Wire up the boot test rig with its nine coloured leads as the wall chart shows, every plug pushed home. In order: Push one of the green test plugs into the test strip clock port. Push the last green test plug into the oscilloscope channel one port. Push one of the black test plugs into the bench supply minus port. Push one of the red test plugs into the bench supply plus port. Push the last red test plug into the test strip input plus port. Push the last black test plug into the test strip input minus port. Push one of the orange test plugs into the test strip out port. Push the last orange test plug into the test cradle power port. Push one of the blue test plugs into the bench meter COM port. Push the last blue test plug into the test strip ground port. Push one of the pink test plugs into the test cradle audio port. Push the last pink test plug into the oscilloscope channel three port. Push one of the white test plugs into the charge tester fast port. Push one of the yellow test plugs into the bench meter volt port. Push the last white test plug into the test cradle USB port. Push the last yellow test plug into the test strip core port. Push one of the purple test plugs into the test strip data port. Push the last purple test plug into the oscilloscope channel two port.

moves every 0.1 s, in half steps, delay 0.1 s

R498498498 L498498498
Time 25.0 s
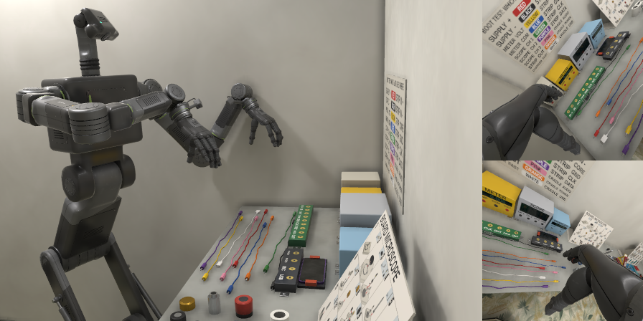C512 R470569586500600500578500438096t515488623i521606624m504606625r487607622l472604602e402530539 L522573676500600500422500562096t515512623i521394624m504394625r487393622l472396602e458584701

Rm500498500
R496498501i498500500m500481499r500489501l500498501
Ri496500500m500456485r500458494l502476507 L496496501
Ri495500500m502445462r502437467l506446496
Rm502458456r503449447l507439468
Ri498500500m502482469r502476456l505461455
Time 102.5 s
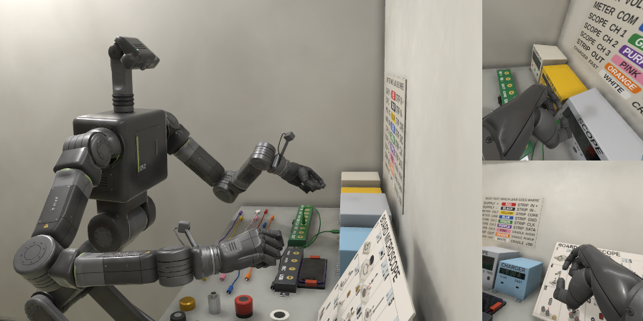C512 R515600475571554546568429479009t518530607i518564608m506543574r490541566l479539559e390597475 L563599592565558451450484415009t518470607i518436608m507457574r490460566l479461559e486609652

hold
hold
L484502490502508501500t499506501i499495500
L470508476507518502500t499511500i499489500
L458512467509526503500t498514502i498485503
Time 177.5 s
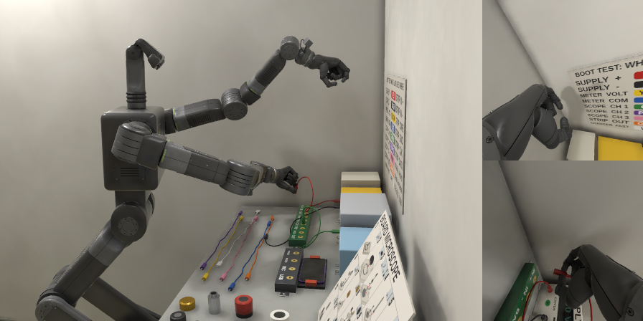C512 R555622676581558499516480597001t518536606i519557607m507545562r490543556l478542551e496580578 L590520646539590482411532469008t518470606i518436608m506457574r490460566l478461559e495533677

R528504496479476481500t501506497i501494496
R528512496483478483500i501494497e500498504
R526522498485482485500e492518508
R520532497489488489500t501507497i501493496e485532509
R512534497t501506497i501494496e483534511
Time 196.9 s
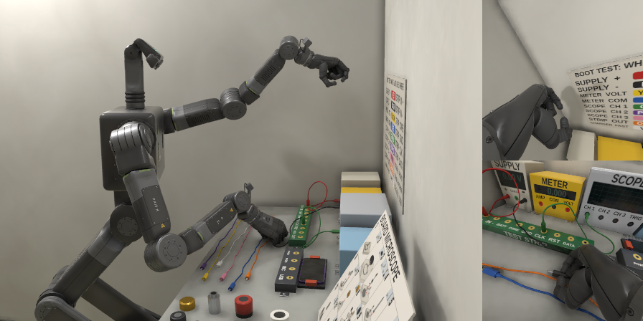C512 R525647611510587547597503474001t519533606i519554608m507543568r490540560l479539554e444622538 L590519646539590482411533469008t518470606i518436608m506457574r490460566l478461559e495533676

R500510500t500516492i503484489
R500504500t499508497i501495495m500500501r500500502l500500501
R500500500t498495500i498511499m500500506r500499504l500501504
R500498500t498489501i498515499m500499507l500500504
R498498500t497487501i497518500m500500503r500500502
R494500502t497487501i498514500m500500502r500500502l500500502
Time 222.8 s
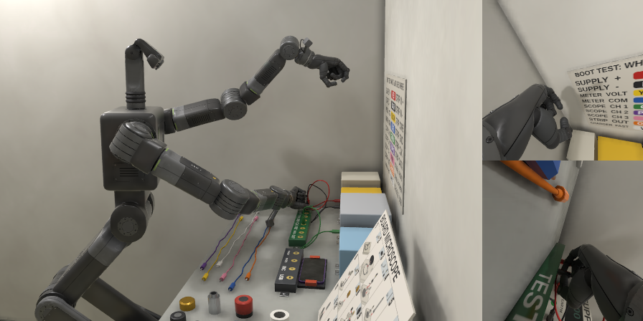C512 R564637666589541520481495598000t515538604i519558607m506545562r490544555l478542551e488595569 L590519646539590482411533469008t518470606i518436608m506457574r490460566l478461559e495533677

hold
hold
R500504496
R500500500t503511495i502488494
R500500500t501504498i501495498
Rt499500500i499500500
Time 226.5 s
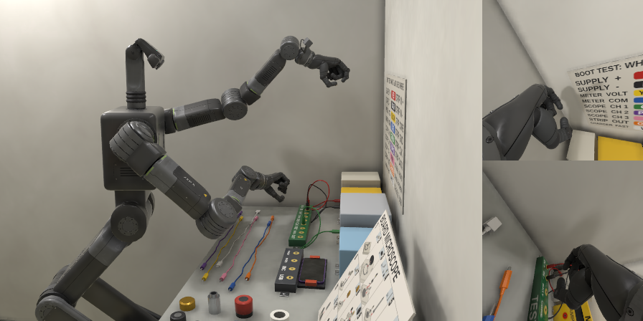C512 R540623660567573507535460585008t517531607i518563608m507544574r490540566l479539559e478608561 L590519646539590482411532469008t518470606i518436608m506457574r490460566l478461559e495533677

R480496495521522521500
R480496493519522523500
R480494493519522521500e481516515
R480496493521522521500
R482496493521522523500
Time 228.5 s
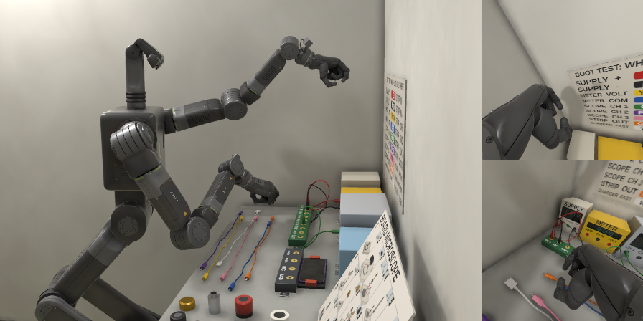C512 R520628654509590543600493495008t517531607i518563608m507544575r490540566l479539559e456622572 L590520646539590482411532469008t518470606i518436608m506457574r490460566l478461559e495533677

R504540492508508508500
R506532496
R502516498
hold
hold
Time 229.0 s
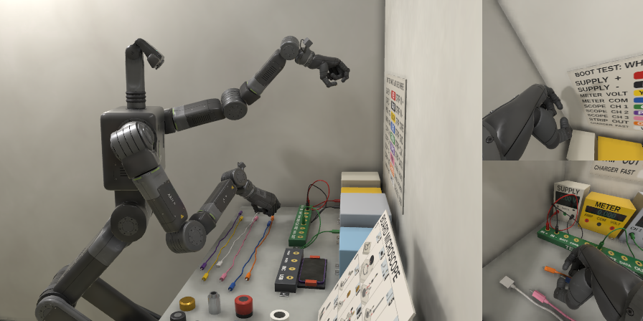C512 R521636652505587548599500489008t517531607i518563608m507544575r490540566l479539559e454624569 L590520646539590482411532469008t518470606i518436608m506457574r490460566l478461559e495533677

hold
R507506510500500502500
R515516521
R518520527500500502500
R518522527500502502500e525488516
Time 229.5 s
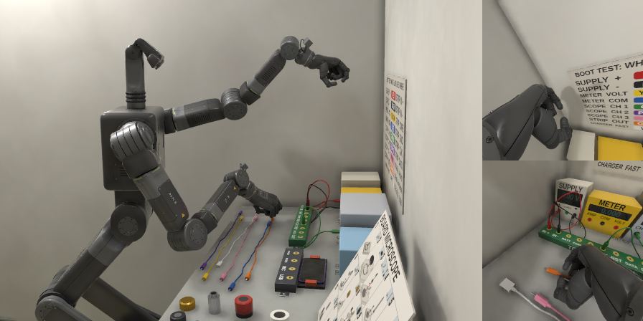C512 R523639655504587548599502489008t517531607i518563608m507544575r490540566l479539559e454623571 L590520646539590482411532469008t518470606i518436608m506457574r490460566l478461559e495533677

R517526523500502502500e532484506
R513530515500500502500e520490503
R508528506e506496502
R500522502
R498510500
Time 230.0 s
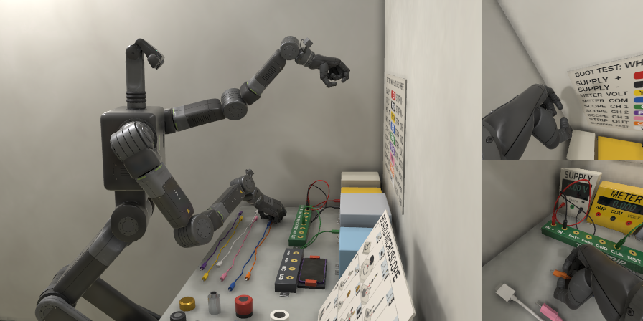C512 R527647660503588548599503488008t517531607i518563608m507544575r490540566l479539559e459621574 L590520646539590482411532469008t518470606i518436608m506457574r490460566l478461559e495533677

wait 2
R498502498
R498504498i500501501
R498508498
R498510500
Rt500503500i500498501
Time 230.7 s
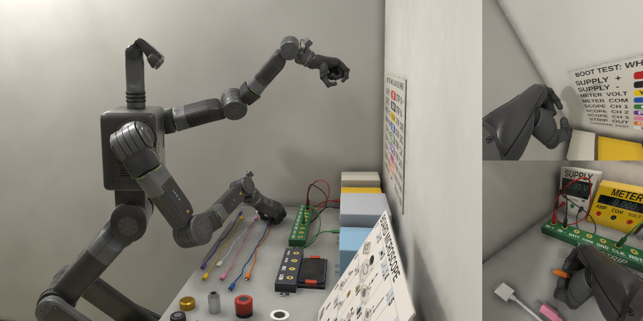C512 R526647660503587548599503488008t518531606i518563607m507544575r490540566l479539559e459621574 L590519646539590482411533469008t518470606i518436608m506457574r490460566l478461559e495533677

R498510500t500505500i500496501
R498512500
Ri500496501
Rt499502500i500496501
Rt499498500i499501501
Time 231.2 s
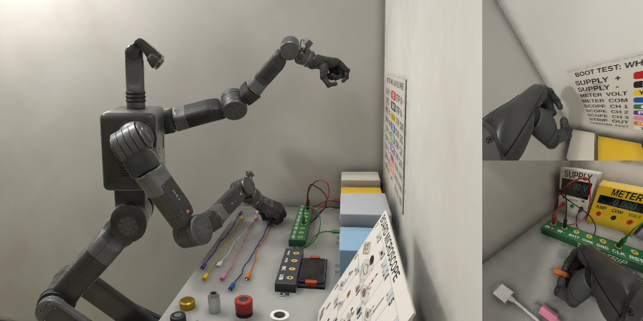C512 R527648660504587549599502488002t518534606i518559607m507544575r490540566l479539559e459621574 L590520646539590482411532469008t518470606i518436608m506457574r490460566l478461559e495533677

Rt500505497i501495498m500500498r500500498l500500499
Rt501511494i502489495m500500497r500500497l500500497
Rt501516491i503485492m500500497
Rt501514492m500500497r500500497
Ri503486493m500500497r500500497l501500498
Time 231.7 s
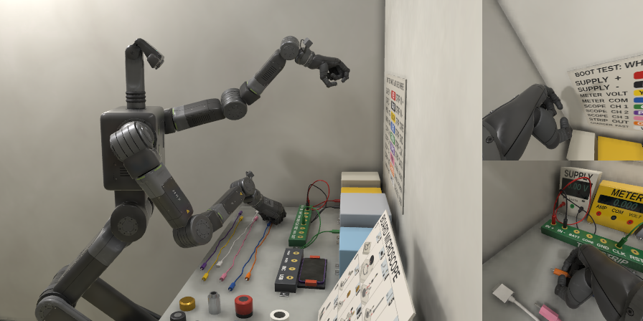C512 R527648660504587548599502488000t518536605i519558606m507544572r490540564l479540557e459621574 L590520646539590482411532469008t518470606i518436608m506457574r490460566l478461559e495533677

Rt502514492m500500497l501501498
Rm500500497r500500497l501501498
R498496500500500500500m500500497l500500498
R496484500500500502500t501514492m500500497r500500497l500500498
R494468498500500502500
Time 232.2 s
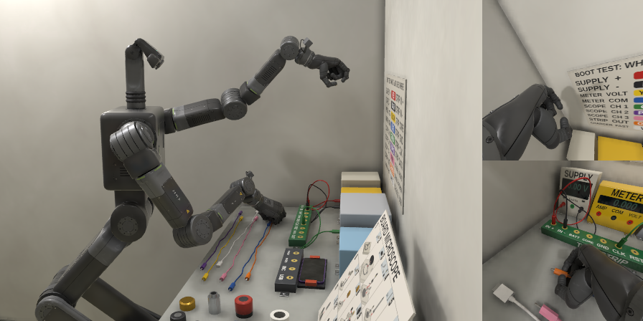C512 R527648660504588548599502488000t519536605i518558607m507544567r490540560l479540554e459621574 L590520646539590482411532469008t518470606i518436608m506457574r490460566l478461559e495533677

R494446496498498500500t500510494i502489494m500500497r500501498l500501498
R498432492494494496500t500506497i501494497m500500497r500501498
R501432482489488489500t500505497m500501498
R502446472483482483500m500501499r499501499l500501499
R502458466479480479500e532482462
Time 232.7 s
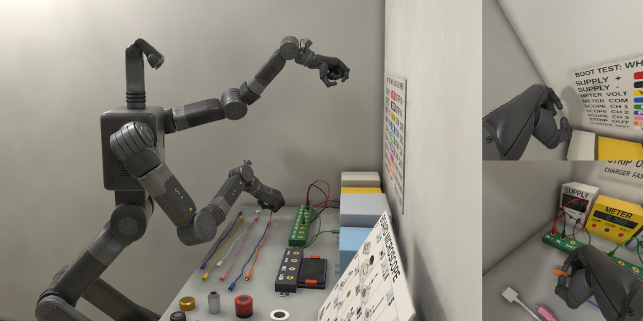C512 R526635658504590544600499493000t518536605i518557607m507544563r491541557l479541552e462619573 L590519646539590482411533469008t518470606i518436608m506457574r490460566l478461559e495533677

R500472466477478479500
R500478466477478479500t500507497i501493497r500502499
R500484466477478481500
R500486466477478481500
R500486466477478479500
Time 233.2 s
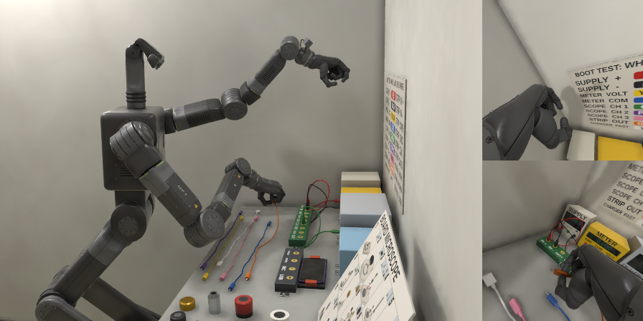C512 R528627648515595527597480514000t518536605i518557607m507545563r490543556l478542551e469615562 L590519646539590482411532469008t518470606i518436608m506457574r490460566l478461559e495533677

R502488466477478479500
R502490466479478479500
R502490466479478481500
R502490466477478481500
R504492466477478479500
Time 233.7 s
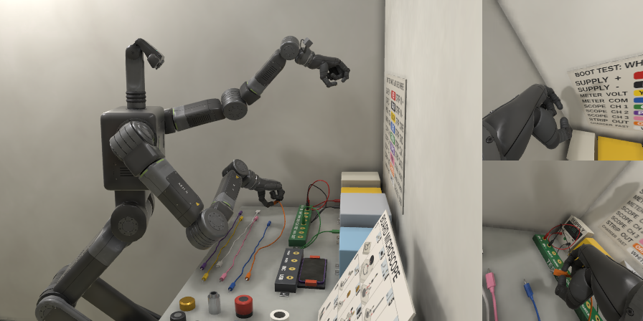C512 R529625638530595512586468539000t517536605i518557607m507545563r490543556l478542551e472611550 L590520646539590482411532469008t518470606i518436608m506457574r490460566l478461559e495533677

R504492464477478479500
R506494464477478479500e509472450
R506494466479478481500e509470450
R506496464479478481500e503472452
R508496464477478479500e499472452
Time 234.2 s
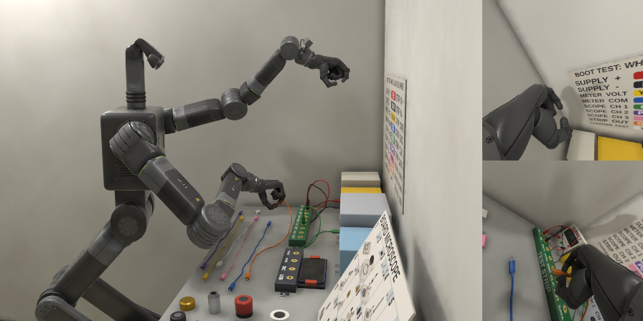C512 R531623629547588500569463563000t517536605i518557607m507545563r490543556l478542551e474604537 L590520646539590482411533469008t518470606i518436608m506457574r490460566l478461559e495533677

R510498465477478479500e499470454
R510498465477478479500
R510500463477478479500
R510500463477478479500
R512502465479478481500
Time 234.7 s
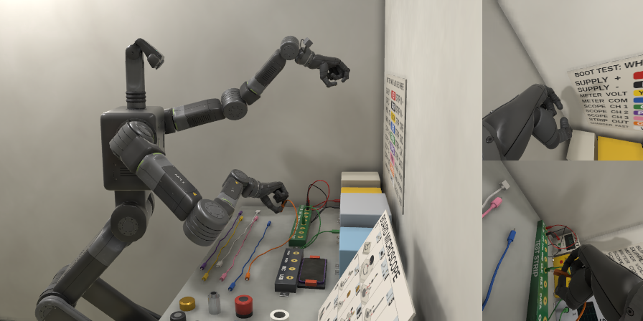C512 R535622618564576494547467582000t517536605i518557607m507545563r490543556l478542551e473596525 L590520646539590482411533469008t518470606i518436608m506457574r490460566l478461559e495533677

R514502465479478481500
R514502463477478479500
R514502463477478479500
R514504463477478479500
R514502463477478479500
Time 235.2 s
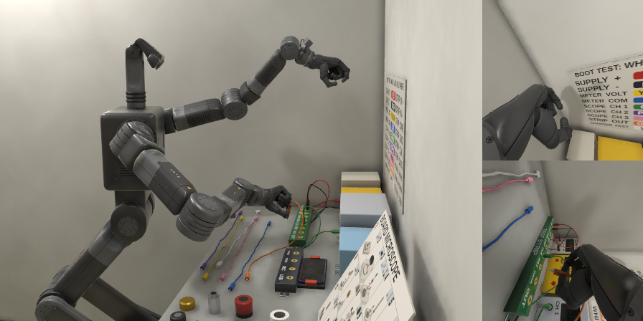C512 R540623608579561494523479595000t517536605i518557607m507545563r490543556l478542551e471589514 L590520646539590482411533469008t518470606i518436608m506457574r490460566l478461559e495533677

R514506463477478481500
R516508465479480481500t502507497
R516518469483484483500
R515530477487486487500
R513536485492492494500
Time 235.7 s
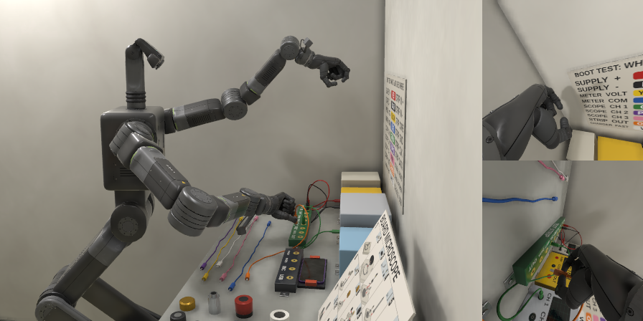C512 R544625599589545500502496600000t518535606i519557607m507545563r490543556l478542551e467583508 L590519646539590482411533469008t518470606i518436608m506457574r490460566l478461559e495533677

R508530494
R502518500
hold
hold
hold
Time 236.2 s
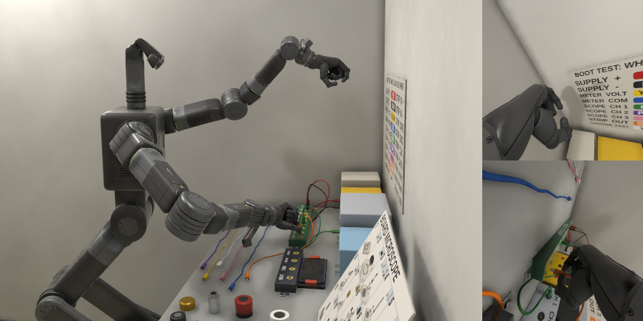C512 R547632597590543502499499600000t518536606i519557607m507545563r490543556l478542551e466586508 L590519646539590482411533469008t518470606i518436608m506457574r490460566l478461559e495533677

hold
hold
R498496504
hold
R498498504
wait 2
R502496502502500496500t501507498i502493496
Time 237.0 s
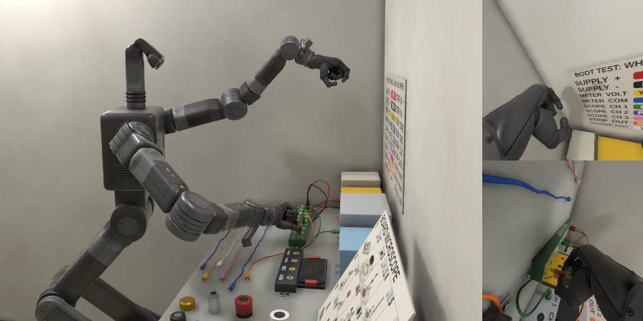C512 R547632597590543502499499600000t518536606i519557607m507545563r490543556l478542551e466586509 L590520646539590482411533469008t518470606i518436608m506457574r490460566l478461559e495533677

R504498504506500496500
R504498504
R502498502
R500500500500500498500
R498504500
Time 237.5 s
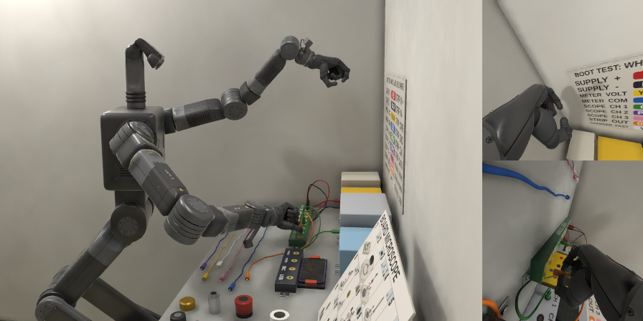C512 R548632598591541503499496600000t518536606i520557607m507545563r490543556l478542551e465589509 L590519646539590482411533469008t518470606i518436608m506457574r490460566l478461559e495533677

R496504502
R498504502
R498504502
R498504502
hold
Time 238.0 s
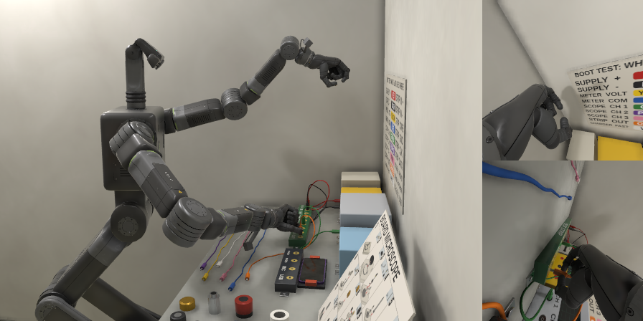C512 R548633598591540503498496600000t518536606i520557607m507545563r490543556l478542551e464590510 L590519646539590482411533469008t518470606i518436608m506457574r490460566l478461559e495533677

Rt501508496i500491494
Rt502510495i501489493
Rt502512494i502488493
Rt503514493i503486492
R498504500t503516491i503485490
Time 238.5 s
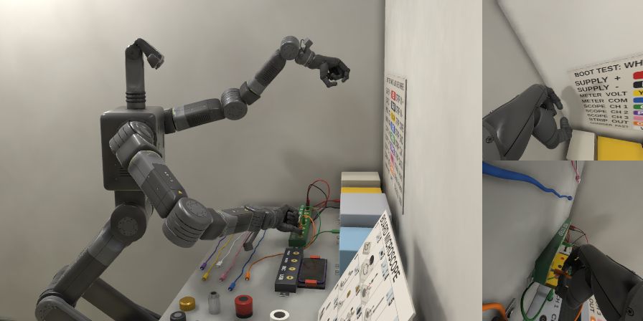C512 R548634598591541503498496600000t518536606i519557607m507545563r490543556l478542551e463591510 L590520646539590482411533469008t518470606i518436608m506457574r490460566l478461559e495533677

R498506500
R498510500
R498512498
R496514498
R496514498
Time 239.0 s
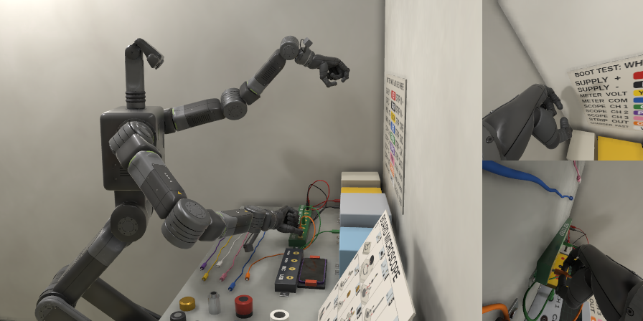C512 R548634597592540503498496600000t517536606i519557607m507545563r490543556l478542551e463591510 L590519646539590482411533469008t518470606i518436608m506457574r490460566l478461559e495533677

R496516498
R496518498
hold
R496516496
hold
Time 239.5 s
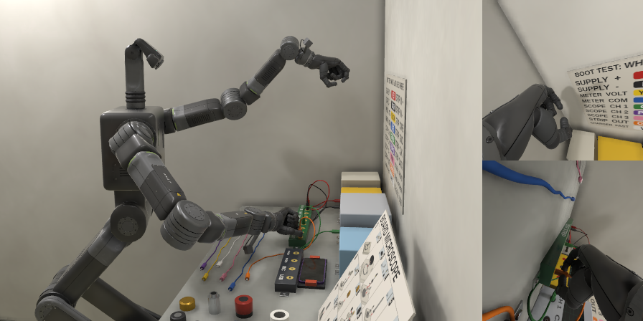C512 R548636597591540503498496600000t517536605i519557607m507545563r490543556l478542551e462593511 L590520646539590482411532469008t518470606i518436608m506457574r490460566l478461559e495533677

hold
R498504500
R498500502t503511495i502488493
Rt501504498i500496498
R498500502t499500500i500501500
Rt500499500
Rt500498499i500502500
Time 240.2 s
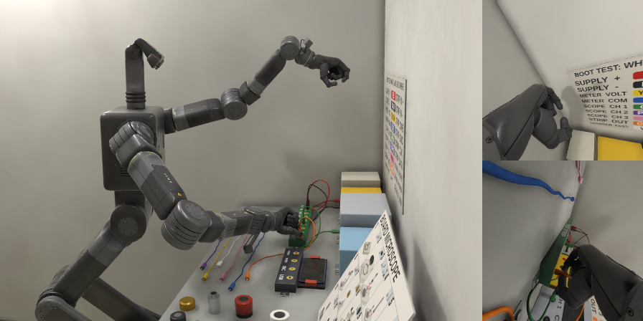C512 R547636597591541503499496600001t517535606i519558607m507545563r490543556l478542551e463592511 L590519646539590482411533469008t518470606i518436608m506457574r490460566l478461559e495533677

Rt500498501i500502500
Rt500495501i500504500
hold
Rt501498499i500503500m500499504r500498504l500499503
Rt501500500m500498507
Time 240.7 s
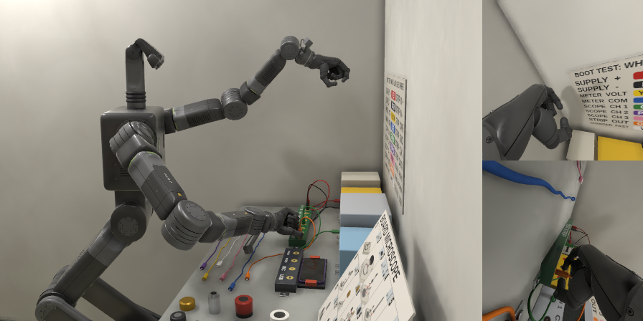C512 R548636597591541503499496600009t517530606i519562607m507545563r490543556l478542551e463592511 L590519646539590482411533469008t518470606i518436608m506457574r490460566l478461559e495533677

Rt501500500i499501501m500499509r500498507l501498506
Rl500499503
Rm500501504r500500504l500500503
Rr500500502l500500502
Rm499500502r500500502
R494496502r500500502
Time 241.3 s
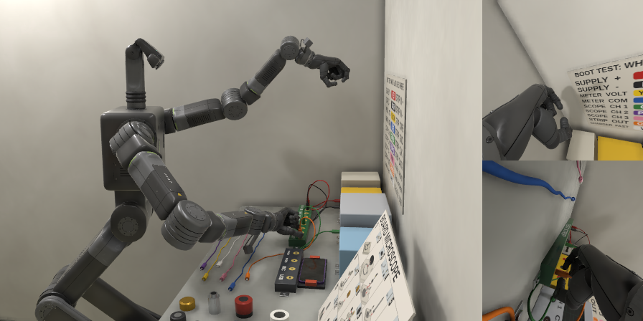C512 R548636597591541503499496600009t518530606i518564608m507544573r490541564l478540557e463592511 L590519646539590482411533469008t518470606i518436608m506457574r490460566l478461559e495533677

R474490500m500500501l500500501e497488488
R452478501e487482477
R444452501
R446426501l501499501
R458406501
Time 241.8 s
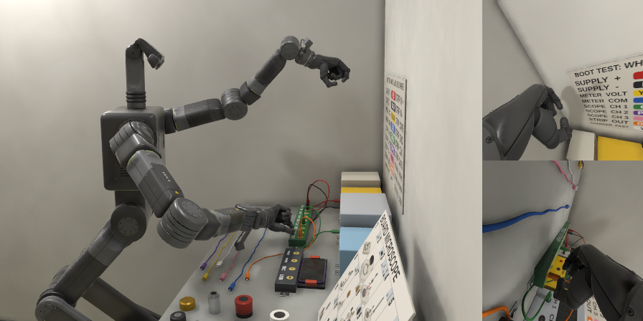C512 R539631597591541503499496600009t518530606i518564608m506544574r490541566l478540559e460589506 L590519646539590482411533469008t518470606i518436608m506457574r490460566l478461559e495533677

R468398504
R476406507
R482416505
R488430503
R492448504
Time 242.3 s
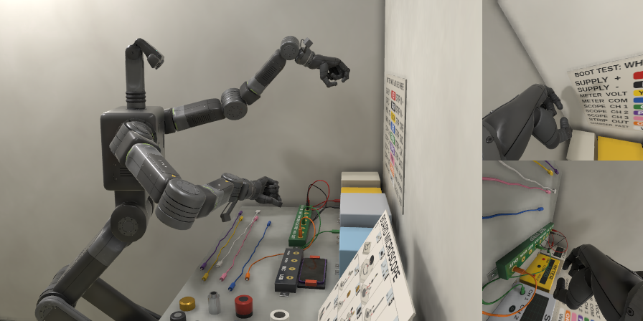C512 R531607598591541503499496600009t518530606i518564608m507544574r490541566l479539560e462574500 L590520646539590482411533469008t518470606i518436608m506457574r490460566l478461559e495533677

R494472504
hold
hold
hold
B500499496
B500497485
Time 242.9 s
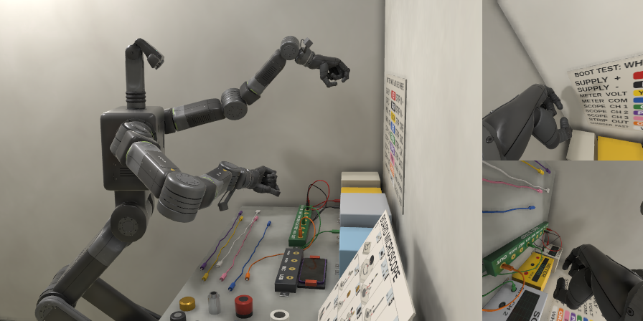C512 R530600598591541503499496600009t518530606i518564608m507544574r490541566l479539560e463571499 L590520646539590482411533469008t518470606i518436608m506457574r490460566l478461559e495533677

B500494469
B500490454
B500487442
B500486434
B499486431
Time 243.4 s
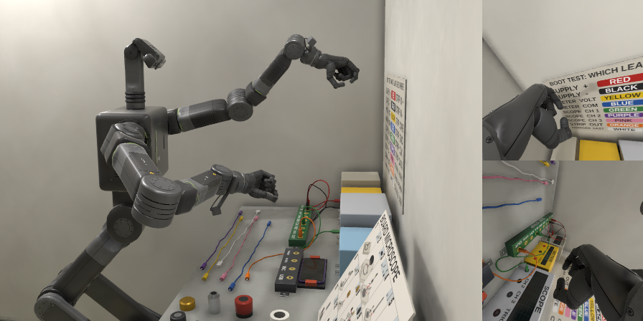C512 R526600579591541491512496599009t518530606i518564608m507544574r490541566l479539560e447571489 L592520619536590477407532481008t518470606i518436608m506457574r490460566l478461559e501533661

B499485430
B500486435
B500489445
B500491457
B500494471
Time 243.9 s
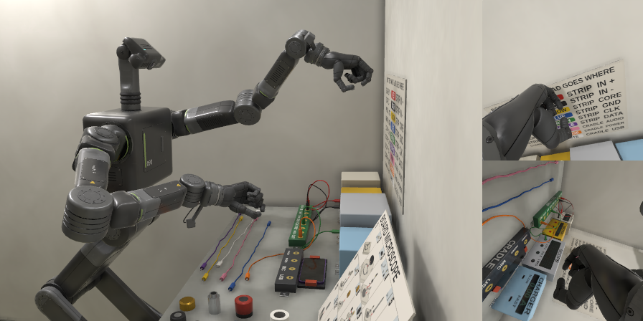C512 R512600544586541469535496594009t518530606i518564608m507544574r490541566l479539560e414571477 L585519566530590469406533504008t518470606i518436608m506457574r490460566l478461559e508533631

B500497487
hold
hold
hold
hold
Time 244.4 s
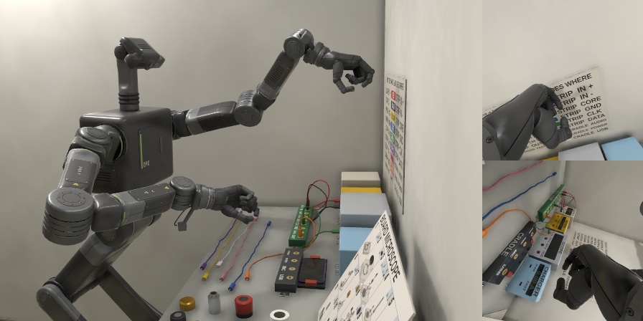C512 R508600538584541465540496592009t518530606i518564608m507544574r490541566l479539560e406571476 L583519557528590467406533509008t518470606i518436608m506457574r490460566l478461559e509533624

hold
hold
hold
hold
R499498492507504502500 L482518503499500503500
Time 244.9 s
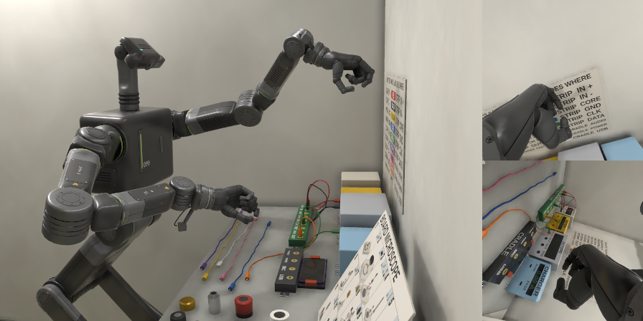C512 R508600538584541465540496592009t518530606i518564608m507544574r490541566l479539560e406571476 L583519556528590467406533509008t518470606i518436608m506457574r490460566l478461559e508533624

R499496481516508502500 L462538502498500505500
R500496472522510502500 L449558500497500508500
R500496466529512502500 L438566500497502508500
R500496461531514503500 L432576501497502510500
R499496460531514503500 L430578501497500510500e508568533
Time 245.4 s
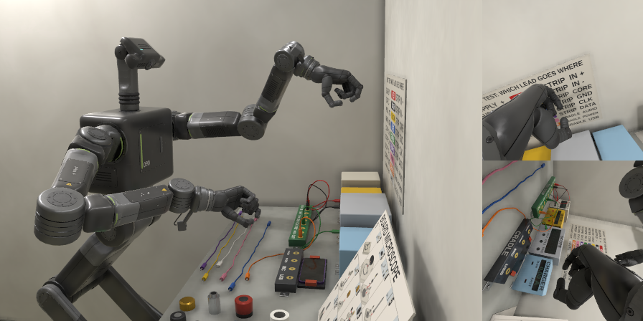C512 R508600532581548466547482587009t518530606i518564608m507544574r490541566l479539560e401571475 L572531556524591465405529509008t518470606i518436608m506457574r490460566l478461559e511548627

R500496461533514502500 L428580502495500510500e513548551
R499494460533516502500 L425582501496502512500e513534557
R499494460534516504500 L427582500496502512500e512524553
R501496459534514504500 L427584500498502511500e508522548
R501498459533514502500 L425584501498502511500e500534534
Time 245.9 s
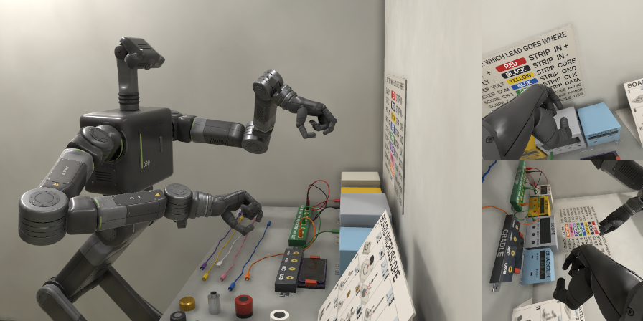C512 R508600521575560472559460570009t518530606i518564608m507544574r490541566l479539560e393570475 L553553555516591462403521508008t518470606i518436608m506457574r490460566l478461559e514561639

R499496460533514502500 L425582499496502512500e492550518
R499496458534516504500 L425584499496502512500e487560509
R501496457532516505500 L427582500498502511500e484560508
R501496459531514503500 L430580501497502510500e481558507
R501496459533514502500 L429582499495500510500e479560506
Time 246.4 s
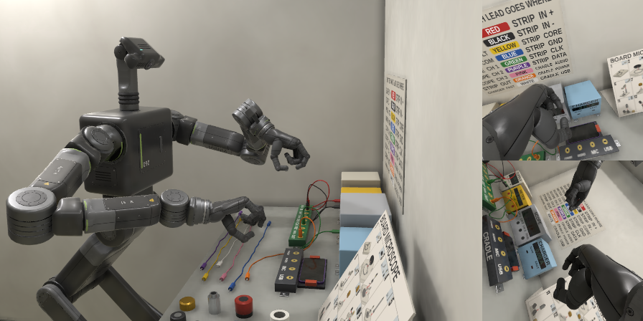C512 R508600509569570483568443546009t518530606i518564608m507544574r490541566l479539560e387569475 L533575554507591459401512509008t518470606i518436608m506457574r490460566l478461559e512574645

R499496460533516502500 L429580499495500510500
R499496458534516504500 L426580498497502510500
R501498457534514504500 L426580498497502510500
R501496457531514503500 L427582500495502510500
R499496460531516503500 L427582500495502510500e467552508
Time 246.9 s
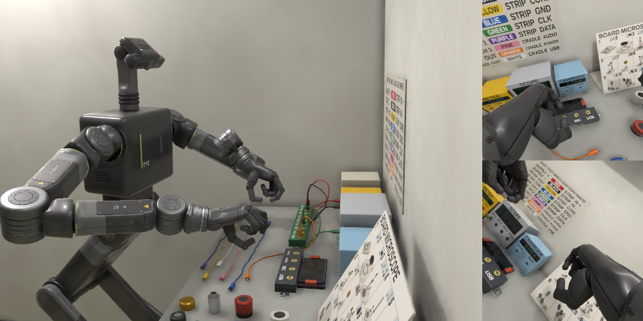C512 R508600497566575497575436517009t518530606i518564608m507544574r490541566l479539560e384569475 L514598553499590456400503509008t518470606i518436608m506457574r490460566l478461559e505590646

R499496460534516504500 L429582499497500510500e467546508
R499498458534514504500 L437584498497500510500e463546510
R499498460531514503500 L450588498497502510500e459550516
R501500463527512503500 L470586499e458548518
R501496470522510502500 L489578498499500503500
